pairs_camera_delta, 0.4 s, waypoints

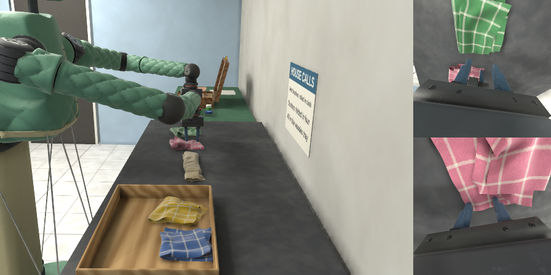R -75 10 1903, -2 96 29, -98 3 -18, 46. L -83 -141 1984, -2 99 15, 98 -1 18, 46. Base. Camera 1431, 2 -96 -29

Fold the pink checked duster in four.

R: position x=-1 y=+3 z=+1 rotation rx=+0.2 ry=+0.1 rz=-0.2 grip=-5 | L: position x=+0 y=+0 z=+1 rotation rx=+0.0 ry=+0.0 rz=+0.0 | base forward=+0 left=+0 turn_left=+0.0
